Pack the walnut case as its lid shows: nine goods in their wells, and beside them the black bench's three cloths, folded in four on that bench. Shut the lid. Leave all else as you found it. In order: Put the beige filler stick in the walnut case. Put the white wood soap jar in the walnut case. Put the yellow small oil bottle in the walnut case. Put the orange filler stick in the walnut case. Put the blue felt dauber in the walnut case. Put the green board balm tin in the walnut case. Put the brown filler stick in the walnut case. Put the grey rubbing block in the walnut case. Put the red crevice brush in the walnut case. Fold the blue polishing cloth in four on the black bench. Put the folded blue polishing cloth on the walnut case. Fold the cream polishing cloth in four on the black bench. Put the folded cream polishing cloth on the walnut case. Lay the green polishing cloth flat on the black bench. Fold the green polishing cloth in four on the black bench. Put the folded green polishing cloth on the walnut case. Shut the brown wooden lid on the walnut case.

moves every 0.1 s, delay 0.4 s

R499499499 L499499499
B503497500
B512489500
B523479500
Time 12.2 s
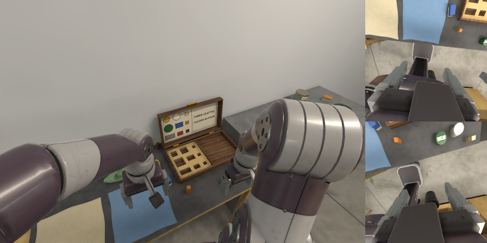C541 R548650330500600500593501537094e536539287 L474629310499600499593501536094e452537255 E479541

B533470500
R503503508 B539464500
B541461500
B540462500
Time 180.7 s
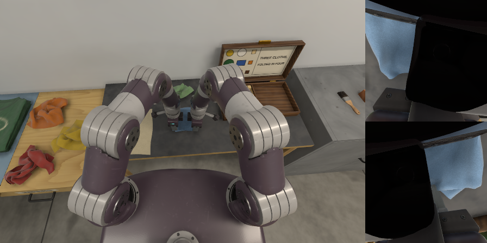C560 R517708358499600501506499600026e527587328 L489707359502600500494500400023e477588328 E500560

R501502498500500500500
hold
R500502498500500500495 L500502499500500501495
hold
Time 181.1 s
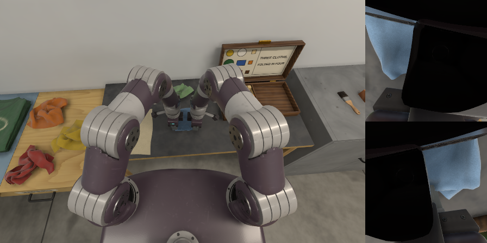C560 R517708358499600500506500600020e527587328 L489707359502600500494500400020e477588328 E500560

hold
hold
R500502499499500500496 L500502499500500500496
hold
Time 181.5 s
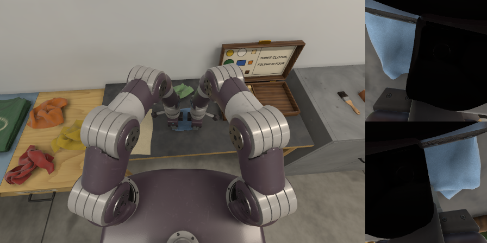C560 R517708358499600501506499600015e527587328 L489707359502600500494500400015e477588328 E500560

hold
hold
R501502499500500500497 L499502499500500500497
L499502499500500500497
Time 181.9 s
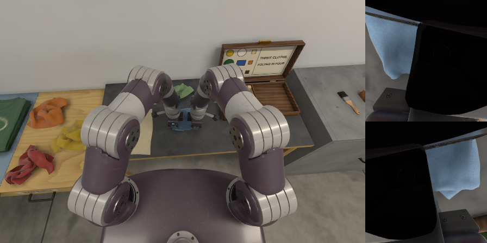C560 R517708358499600500506500600011e527587328 L489707359502600500494500400012e477588328 E500560

hold
hold
R501502498500500499497 L500502499500500500497
hold
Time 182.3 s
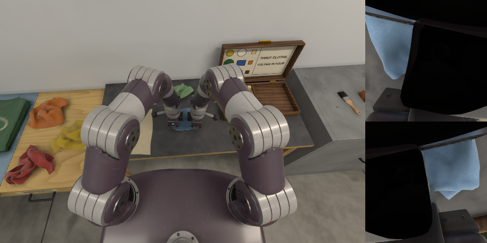C560 R517708358498600500507500600007e527587328 L489707359502600500494500400008e477588328 E500560

R500502498500500500507 L500502499500500500505
hold
hold
hold
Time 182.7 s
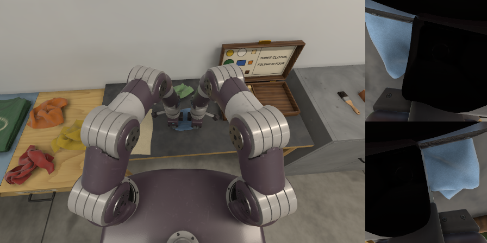C560 R517708358499600500507500600000e527587328 L489707359502600500494500400002e477588328 E500560

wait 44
R501502499500500500495 L499502499500500500495
hold
hold
L500502499
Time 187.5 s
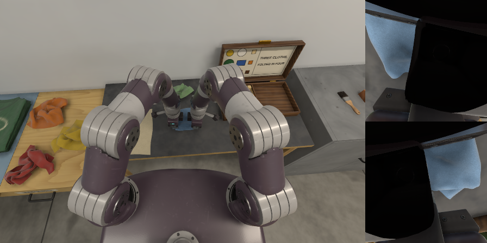C560 R517708358499600501507499600003e527587328 L489707359502600500494500400004e477588328 E500560

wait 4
R500498498 L500499499
R500495498500500500530 L500495499
R501492498 L500492499
R501491497 L500490498
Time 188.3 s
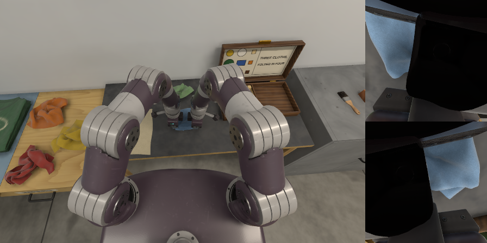C560 R517708358498600501507499600000e527587328 L489707359502600500494500400001e477588328 E500560

R501494497 L500493498
hold
hold
hold
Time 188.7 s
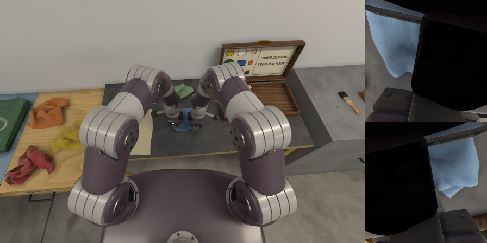C560 R517706357498600501507499600030e527584326 L489705358502600500494500400001e476585326 E500560

hold
hold
R500500499501498500504 L500503499500500500514
R500501500502497500500 L500506500500499500527
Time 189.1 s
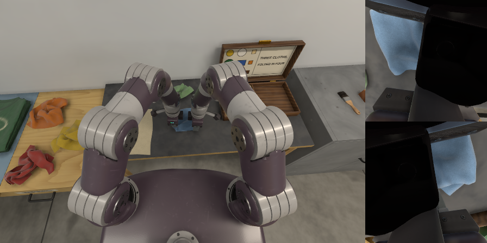C560 R517705357498600501507500600030e527584327 L489704358502600500494500400001e476585326 E500560

R499502500503496499500 L500505500501498500500
R499502499504495499500 L500501501503498500524
R500501499504495500500 L500499501503499500500
R500501499504496500500 L500497501503499500500
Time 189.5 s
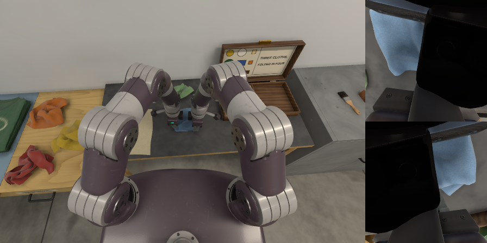C560 R517705357498600501505499600034e527584327 L489705358502600500494500400028e477587327 E500560

R500501499502498500505
R500500499501499500500
hold
R500499499500500500496
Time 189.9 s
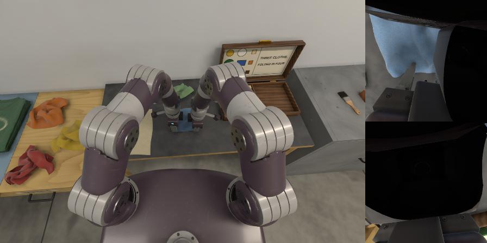C560 R517706357499600507498493600034e527584326 L489706359502600503496503400052e477586326 E500560

hold
hold
R500501498500500500497 L500500499
R500502497 L500501499499500500500
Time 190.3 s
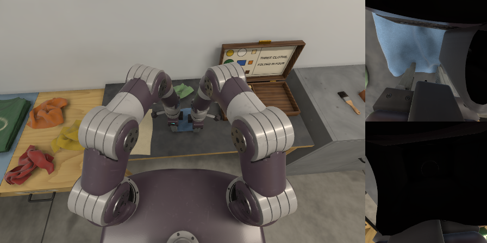C560 R517706357499600508496492600039e527584326 L489705359502600504497504400052e477586326 E500560

R500503497499500499500 L500502500
R500504497 L500503500
R500504498 L500503500500500501500
R500504498 L500503499
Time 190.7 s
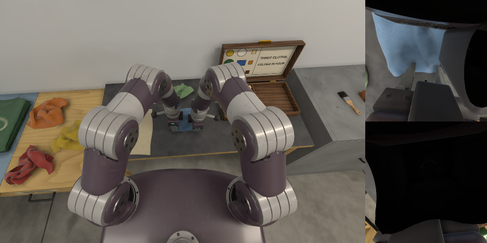C560 R517707356499600508496492600032e527584326 L489706359502600504497504400052e477586327 E500560

R500505498499500500505
hold
R500504499500500500500
R500504498500500500497
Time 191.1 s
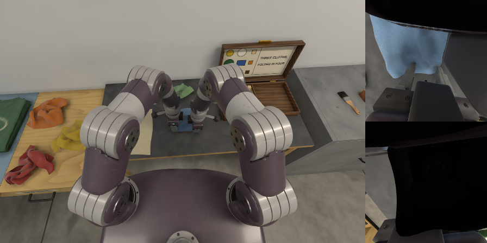C560 R517708356499600507496493600032e526585326 L489707360502600503497503400052e477588327 E500560

L500502499500500500500
hold
hold
hold
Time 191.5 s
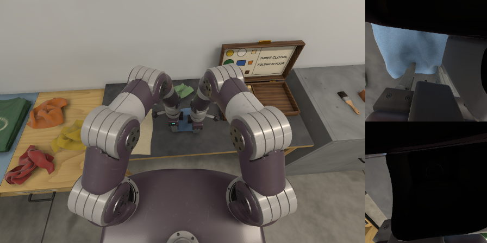C560 R517708357499600506496494600037e526586327 L489707360501600503497503400052e477588328 E500560

L500502499499500500500
R500504499500500500496 L500503499497500500493
hold
R501504499500500500500 L500503498499500500490
hold
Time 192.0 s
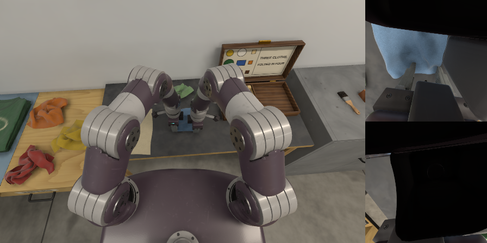C560 R517708357499600506496494600033e526586327 L489707360501600502497502400052e477588328 E500560

L499503497499500501509
hold
hold
hold
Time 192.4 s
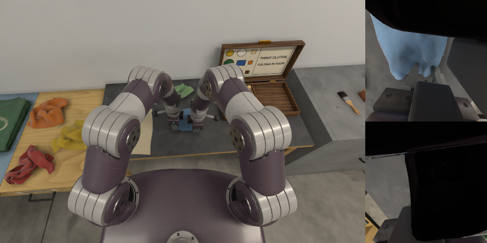C560 R517708357499600505496495600030e526586327 L489707361502600500497500400037e477589329 E500560

R501503499500500500495 L499503498499500500494
hold
hold
R500503499
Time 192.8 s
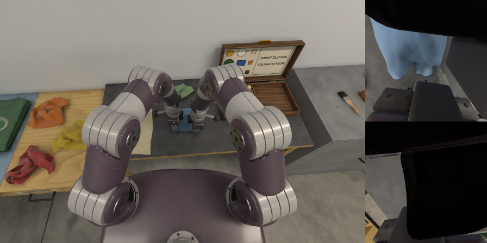C560 R517708357499600505496495600030e526586327 L489707361501600500497500400046e477589329 E500560

R500503499500500499496 L499503498499500501496
hold
hold
hold
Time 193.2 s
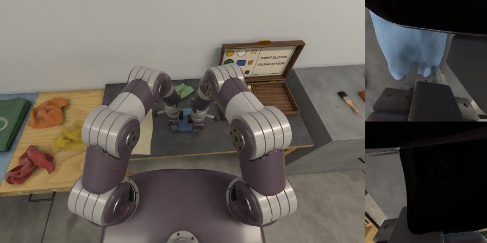C560 R517708356499600505496495600025e527586327 L489707361502600501497501400040e477589328 E500560

R501503499501500500507
hold
R500503499500500500500
hold
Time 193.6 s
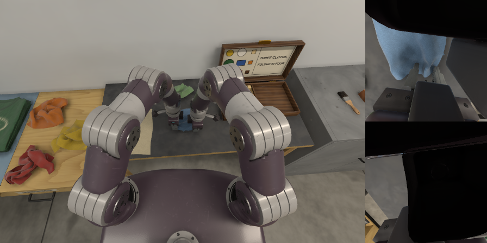C560 R517708356499600505496495600021e526586327 L489707361502600501497501400037e477589328 E500560

hold
hold
hold
hold
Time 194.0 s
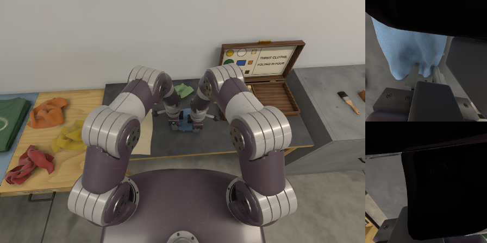C560 R517708357499600505497495600028e526586327 L489707361502600501497501400037e477589328 E500560

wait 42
R501503498500500500507
R501503499499500500500
R500504498498500500500
R500504498497500500500
R500504498497500500500
hold
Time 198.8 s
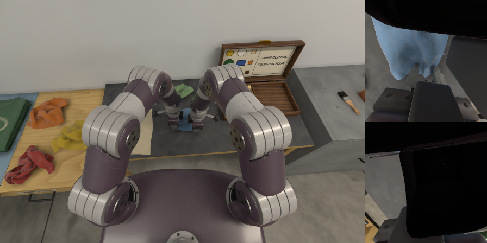C560 R517708357499600505496495600035e526586327 L489707361502600501497501400037e477589328 E500560

hold
R501504498499500499495 L499503497499500500493
R501504498499500499490 L499503497499500500490
hold
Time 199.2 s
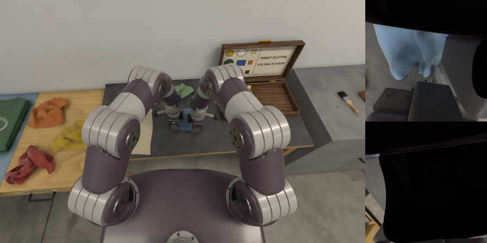C560 R517708357499600502497498600035e527586328 L489707361502600501497501400037e477589328 E500560

L499503497499500501497
hold
R501504497499500500494 L499503497499500501496
hold
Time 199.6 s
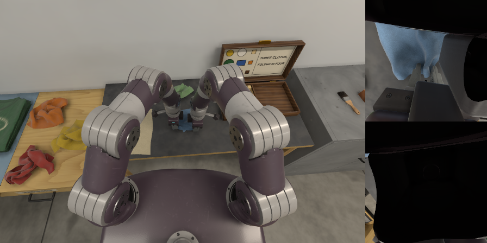C560 R517708357499600502497498600025e527586328 L489707360502600501497501400027e477589328 E500560

R501504497499500499495 L500503497499500500494
hold
R500504497499499500495 L499503497499500501495
hold
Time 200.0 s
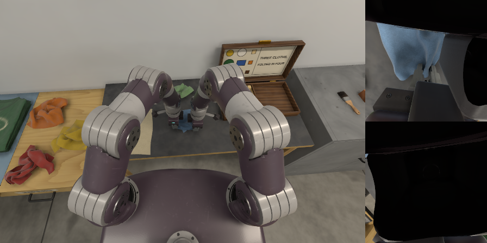C560 R517708357499600502497498600020e527586328 L489707360502600501497501400020e477588328 E500560

R501504498499500499496 L499503497499500500497
hold
L499503498499500501495
hold
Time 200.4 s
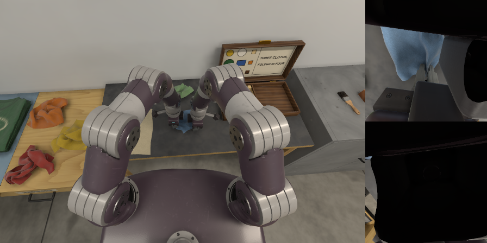C560 R517708357499600502496498600011e527586328 L489707360501600501497501400010e477588328 E500560

hold
L499503498499500500500
hold
hold
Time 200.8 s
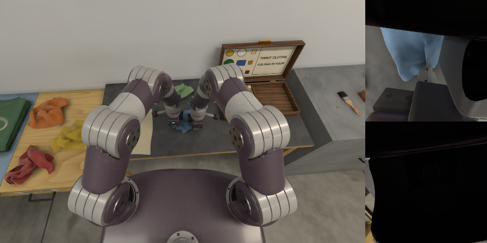C560 R517708357499600501496499600007e527586328 L489707360501600501497501400003e477588328 E500560

hold
hold
hold
hold
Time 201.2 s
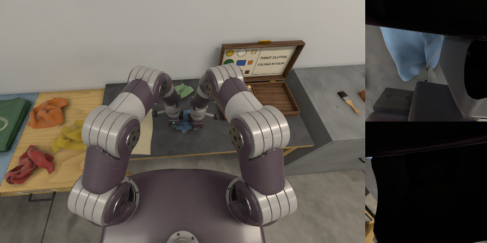C560 R517708357499600501496499600007e527586328 L489707361502600500497500400003e477589328 E500560

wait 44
R501497498500501500500 L499498498
R501491498 L499493498499499500500
R500486500499502500500 L500489499500498499500
R500484499499502501500 L500487498500498499500
R500483499 L500486498
R500482500500501501500 L500485499500499500500
R500478502 L500482500
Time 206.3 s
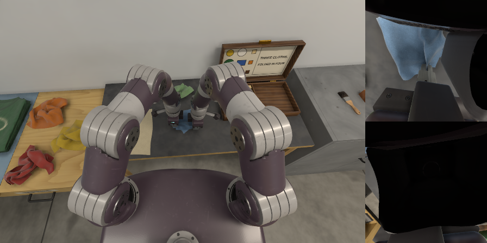C560 R517706356499600501498499600007e527585326 L489705360502600500498500400003e477587327 E500560

R501475503 L500479500500500499500
R500473503 L500477501
R500471503500500501500 L500476500500500499500
R500472502 L500476500
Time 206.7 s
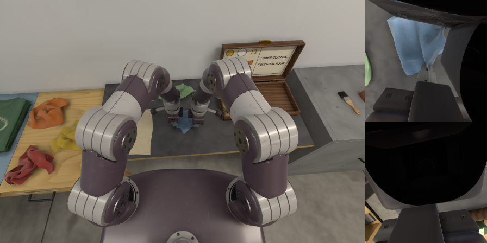C560 R517696357497600501500499600007e528577324 L489698360503600500500500400003e476581325 E500560

R500472503 L500476500
R500472503 L500475500499500499500
R500472503499500501500 L500475500
R500471502 L500474500
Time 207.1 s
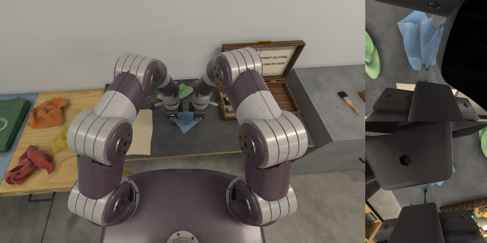C560 R517685359496600501500499600007e530568320 L489688360504600500500500400003e474573322 E500560

R500471500 L500473499500500500500
R500471499 L500472498
R500472499 L500472497
R500472498 L499473497
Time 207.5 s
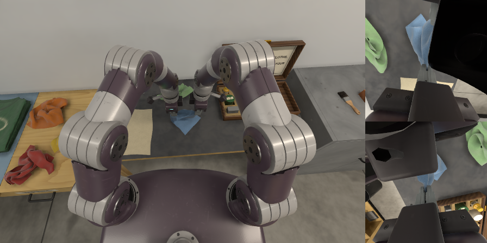C560 R517674360495600500500500600007e532563317 L489678361505600500500500400003e473567320 E500560

R500472498 L499473498
R500472498 L500472498
R501472498 L500473498
R500475498 L500475498
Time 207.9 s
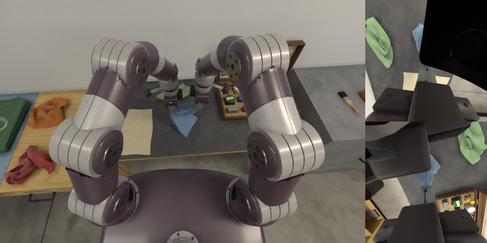C560 R517661360495600500500500600007e533555312 L489666360505600500500500400003e471560315 E500560

R500480499 L500479498
R500488499 L500488498
hold
hold
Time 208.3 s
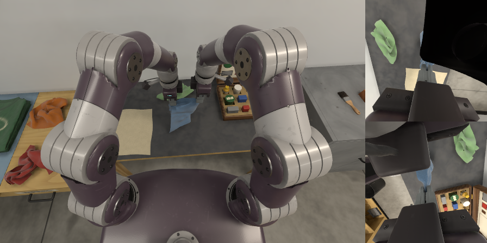C560 R517648360495600500500500600007e535548306 L489653360505600500500500400003e469552309 E500560

hold
R500499499
hold
hold
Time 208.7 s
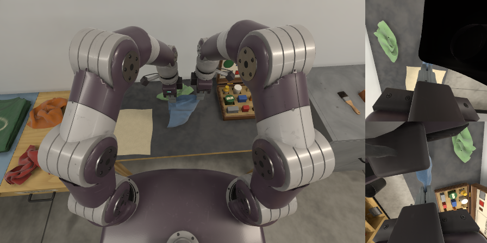C560 R517645360495600500500500600007e536547305 L489650360505600500500500400003e468551308 E500560

hold
hold
hold
hold
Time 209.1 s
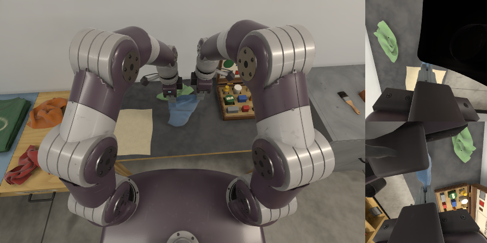C560 R517645360495600500500500600007e535547305 L489651360505600500500500400003e469551307 E500560

hold
hold
hold
hold
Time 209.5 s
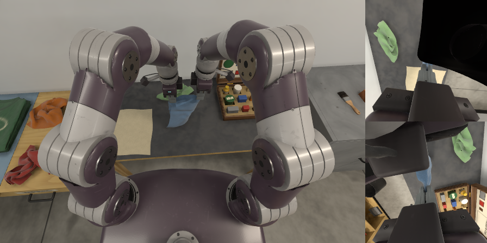C560 R517645360495600500500500600007e535547305 L489651360505600500500500400003e469551307 E500560

hold
hold
hold
hold
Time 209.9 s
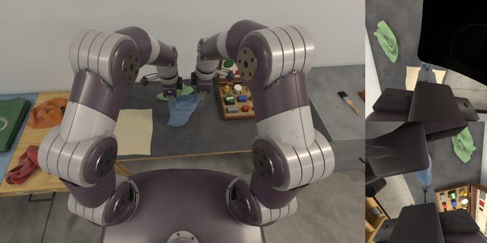C560 R517645360495600500500500600007e535547305 L489651360505600500500500400003e469551307 E500560

hold
hold
hold
hold
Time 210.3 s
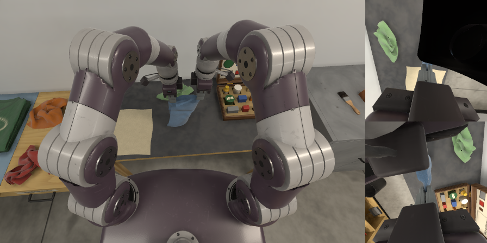C560 R517645360495600500500500600007e535547305 L489651360505600500500500400003e469551307 E500560

hold
hold
hold
hold
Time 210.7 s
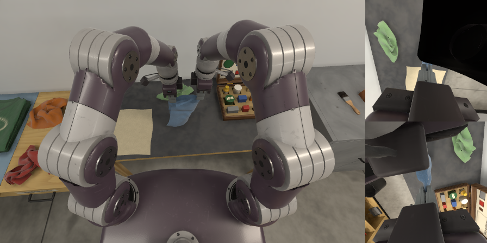C560 R517645360495600500500500600007e535547305 L489651360505600500500500400003e469551307 E500560

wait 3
R500496493 L500500494
R499493488 L500500488
R499492485 L500500485
R500492487 L500501486
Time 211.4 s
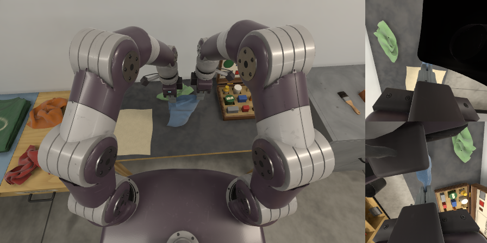C560 R517645360495600500500500600007e535547305 L489651360505600500500500400003e469551307 E500560

R500496493 L499505492
R499501500 L499509500
R500506508 L499512508
R500510514 L500512513
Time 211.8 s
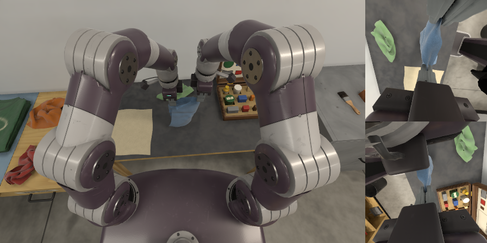C560 R517642355495600500500500600006e536544300 L489651355505600500500500400003e468549305 E500560

R500511517 L500512514
R500511516 L500512514
R500511515 L499512514
R501511516 L499511515
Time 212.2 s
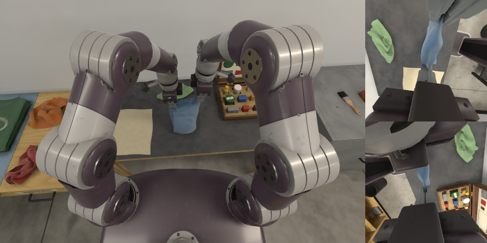C560 R517645358495600500500500600006e535547304 L489656357506600499500499400003e469552308 E500560

R501512516 L499512515
R500512516 L500513515
R500513516 L500514515
R500514517 L499514515
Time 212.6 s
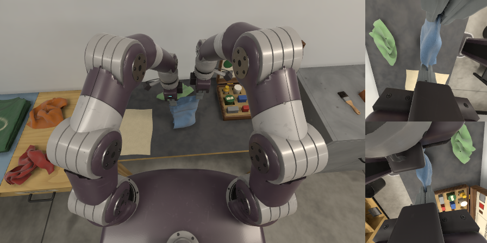C560 R517650365495600499500501600006e535551309 L489661363506600499500499400003e470556313 E500560

R500514517 L499514515
R501514516 L500515515
R501514516 L500515515
R500514517 L499514515
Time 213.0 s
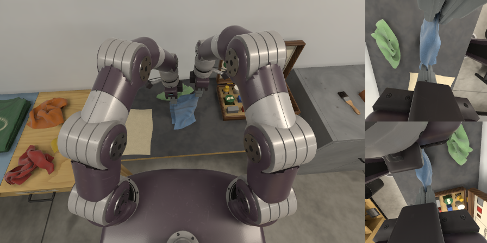C560 R517657373495600499500501600006e533559318 L489667371506600499500499400003e471565320 E500560

R500515517 L499514516
R500514516 L499515516
R500514516 L499515515
R501514516 L500514514
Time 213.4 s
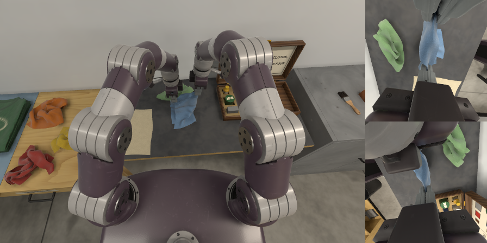C560 R517663379495600499500501600006e533564322 L489673377506600499500499400003e471571325 E500560

R501512515 L500513513
R500510512 L500511511
R500505506 L499505506
hold
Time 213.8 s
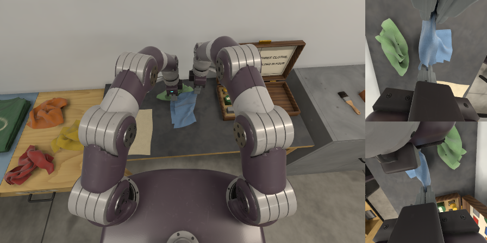C560 R517670387495600499500501600006e533573328 L489680384506600499500499400003e472580330 E500560

L499499498
hold
hold
R500492494 L500493494
